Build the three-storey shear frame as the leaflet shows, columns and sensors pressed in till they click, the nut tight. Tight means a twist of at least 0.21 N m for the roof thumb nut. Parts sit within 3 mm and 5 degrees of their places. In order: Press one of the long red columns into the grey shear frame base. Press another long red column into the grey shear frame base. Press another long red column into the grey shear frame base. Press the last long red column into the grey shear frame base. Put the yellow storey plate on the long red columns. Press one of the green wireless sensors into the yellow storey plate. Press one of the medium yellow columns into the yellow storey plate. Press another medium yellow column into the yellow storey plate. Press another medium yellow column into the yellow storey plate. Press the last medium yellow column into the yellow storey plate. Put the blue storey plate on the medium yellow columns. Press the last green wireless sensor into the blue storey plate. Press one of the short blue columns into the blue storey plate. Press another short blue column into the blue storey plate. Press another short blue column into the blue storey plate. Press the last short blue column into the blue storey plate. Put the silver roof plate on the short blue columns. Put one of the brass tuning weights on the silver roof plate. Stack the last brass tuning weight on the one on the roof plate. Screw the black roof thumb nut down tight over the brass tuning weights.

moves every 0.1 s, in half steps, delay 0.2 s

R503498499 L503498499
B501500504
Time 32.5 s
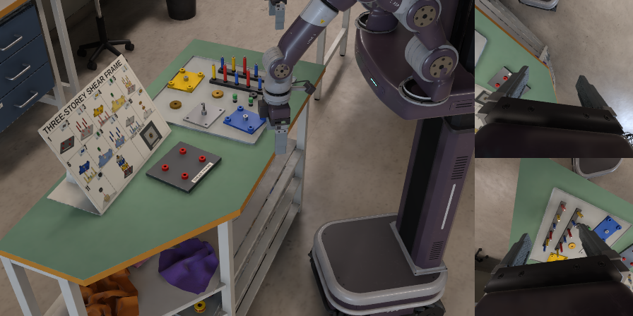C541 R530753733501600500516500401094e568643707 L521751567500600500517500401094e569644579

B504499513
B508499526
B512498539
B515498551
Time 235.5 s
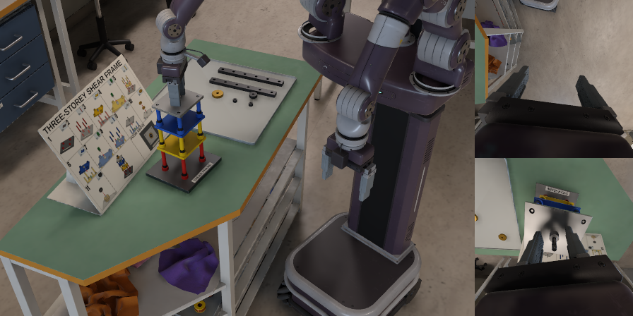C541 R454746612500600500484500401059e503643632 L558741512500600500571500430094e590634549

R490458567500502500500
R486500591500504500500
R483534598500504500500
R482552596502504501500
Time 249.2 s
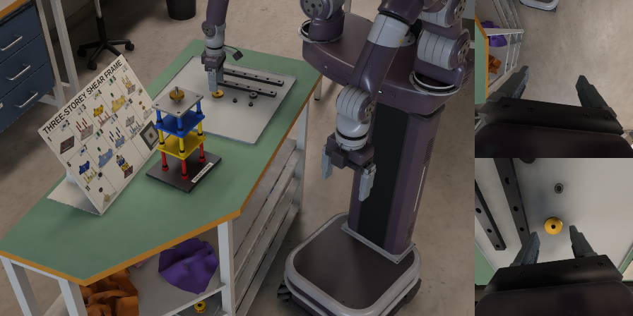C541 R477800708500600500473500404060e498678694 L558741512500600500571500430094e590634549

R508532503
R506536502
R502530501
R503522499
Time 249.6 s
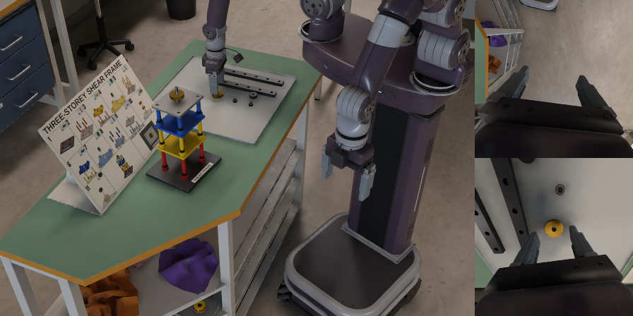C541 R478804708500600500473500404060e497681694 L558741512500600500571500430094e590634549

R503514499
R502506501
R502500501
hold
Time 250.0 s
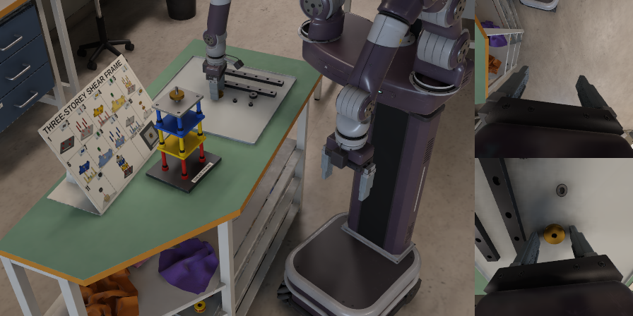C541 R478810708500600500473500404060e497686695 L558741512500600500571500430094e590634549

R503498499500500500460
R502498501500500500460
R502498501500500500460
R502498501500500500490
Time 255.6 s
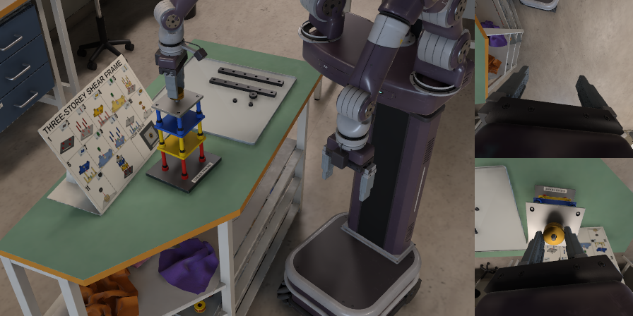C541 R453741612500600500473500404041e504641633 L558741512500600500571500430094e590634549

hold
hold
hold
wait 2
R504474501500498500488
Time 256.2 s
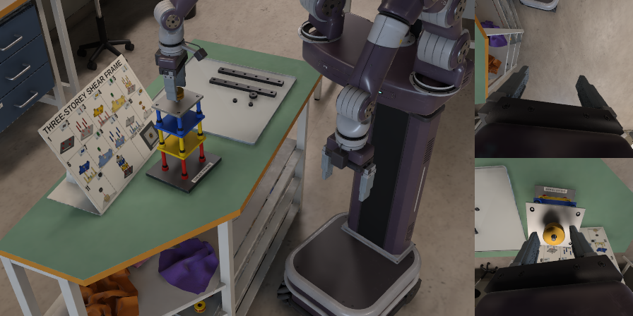C541 R454741612500600500473500404060e505641633 L558741512500600500571500430094e590634549

R507454509499496502500
R523456536499486502500
R540476566500474500500
R549506582501468498500
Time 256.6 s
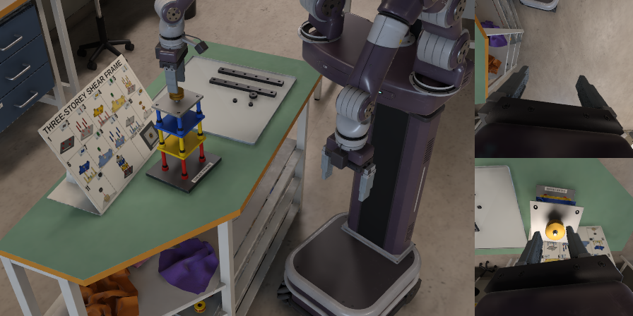C541 R454736613499600500475500403048e507638634 L558741512500600500571500430094e590634549

R551534587501466498500
R549552582502466501500
R546558579502468501500
R546562579503470499500
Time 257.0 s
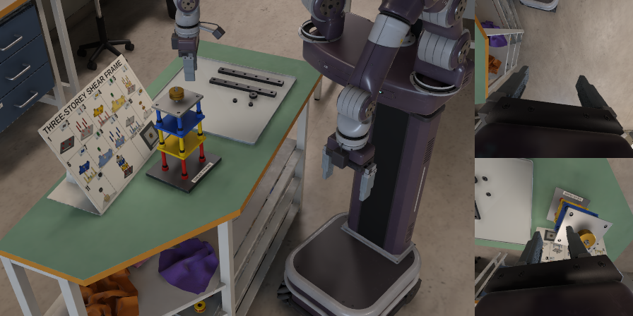C541 R465739630500600499498499400048e513633642 L558741512500600500571500430094e590634549

R548562579503470499500
R548562579502468501500
R548562579502468501500
R546562577502470501500
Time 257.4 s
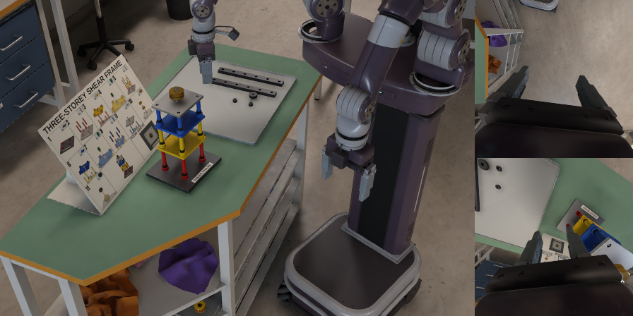C541 R474752646500600500521500402048e512635649 L558741512500600500571500430094e590634549

R548564577502470501500
R548564579502468501500
R548564579502468501500
R548564579502468501500
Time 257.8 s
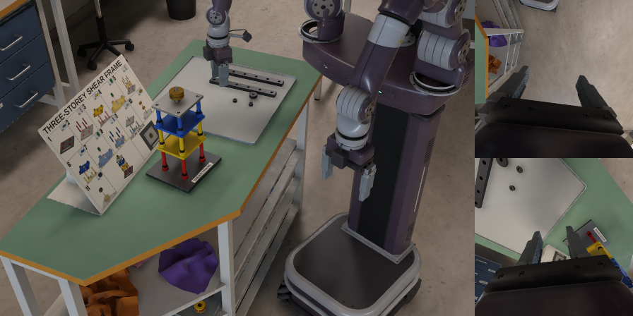C541 R484766662500600499543499410048e508641658 L558741512500600500571500430094e590634549

R548564579502470501500
R548562579502470501500e514558567 Le500498500
R550562578502470501500e514558573
R550562578502470501500e504558582
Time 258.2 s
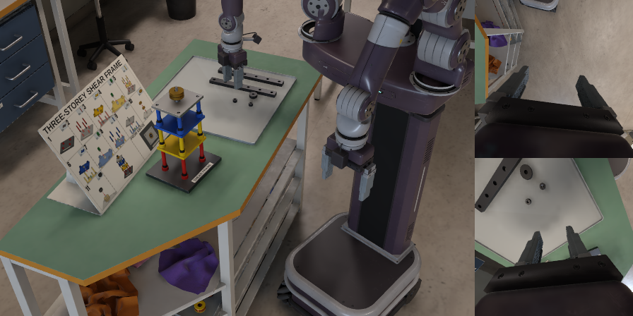C541 R494779678500600499562499422048e505652672 L558741512500600500571500430094e590634549

R546562577500470500500e521560576 Le500498500
R541556575502472501500
R538548565502474501500
R528534551502480501500
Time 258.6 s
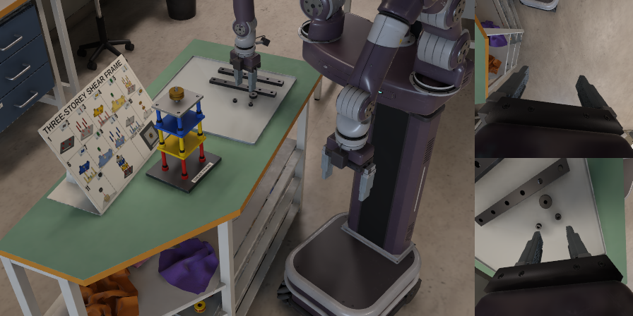C541 R504793693500600499578499437048e506664689 L558741512500600500571500430094e590634549

R518522537502486501500
R509510521
R501502509
hold
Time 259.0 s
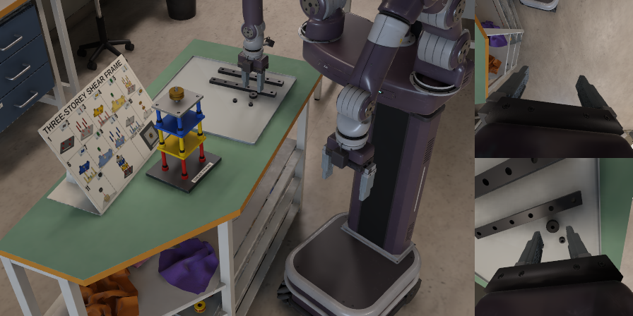C541 R509800702500600499586500448048e513673698 L558741512500600500571500430094e590634549

hold
hold
hold
R501514498
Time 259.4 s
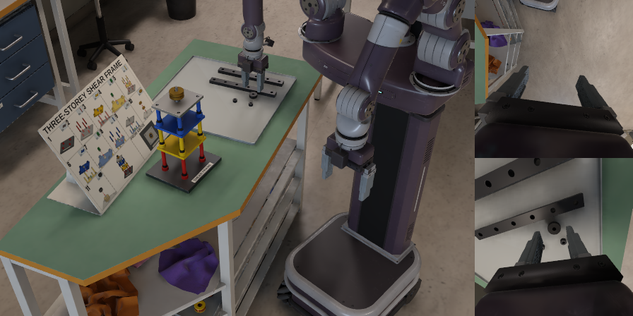C541 R509800703500600500586500448048e514674698 L558741512500600500571500430094e590634549

R501528496
R501534498
R501530498
R500522500
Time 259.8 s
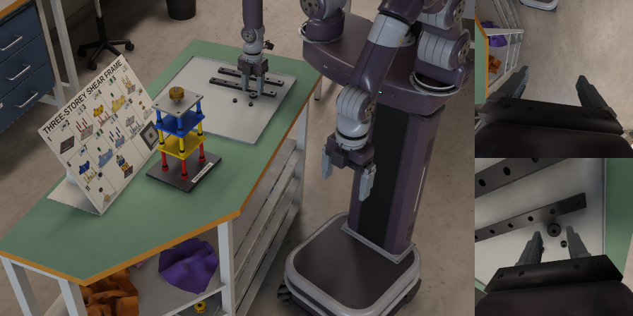C541 R509805703500600499586500448048e514677697 L558741512500600500571500430094e590634549

R502512501
R503506499
hold
R502498501
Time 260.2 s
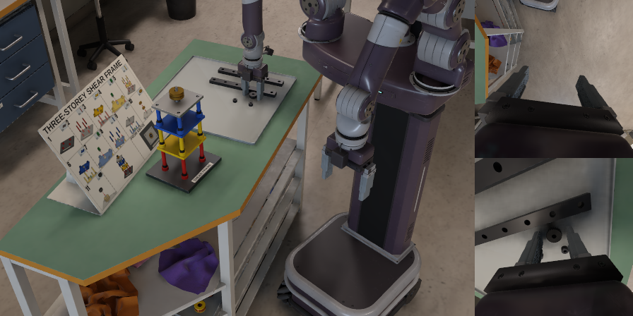C541 R509809703500600499586500448048e514682697 L558741512500600500571500430094e590634549

R502498501500500500460
R502498501500500500460
R503498499500500500461
hold
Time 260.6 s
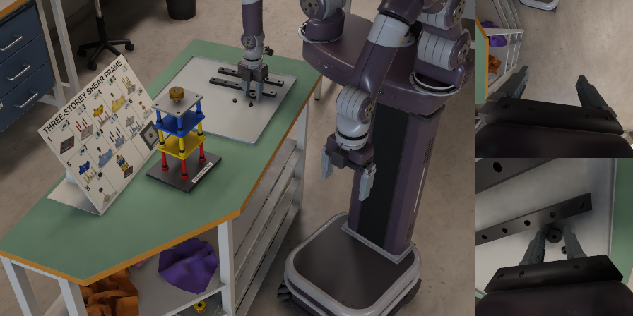C541 R509809703500600499586500448028e514683697 L558741512500600500571500430094e590634549

hold
hold
R501472498500498500500
R496446492500494500500
R486438474500482500500
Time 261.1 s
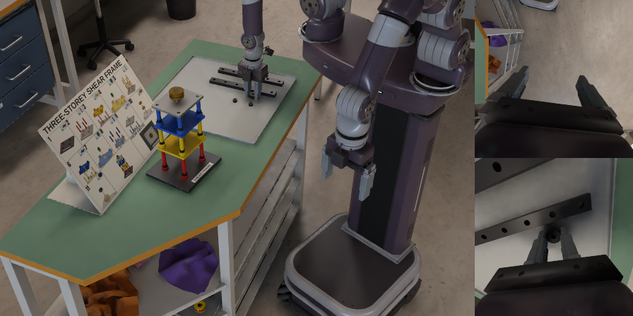C541 R509809702500600500586500448028e514682697 L558741512500600500571500430094e590634549

R476442455500470500500
R470446442500462500500
R469450440500460500500
R468450441498460499500
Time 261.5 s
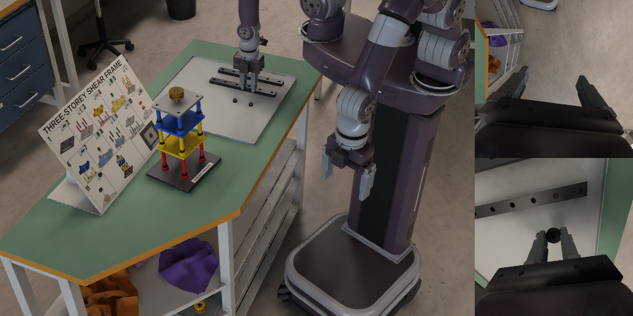C541 R505796696500600500593500462028e513671691 L558741512500600500571500430094e590634549

R470450442497460501500
R471450440497460501500
R471450440498460499500
R471450440498460499500
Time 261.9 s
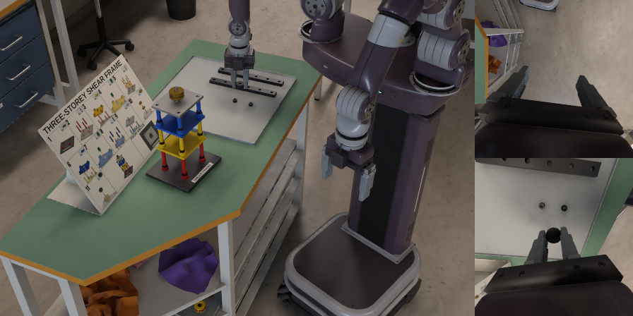C541 R497786685500600501600500490028e507660681 L558741512500600500571500430094e590634549

R472452443498462499500
R473456447498464499500
R477460453498466499500
R479464458499470502500
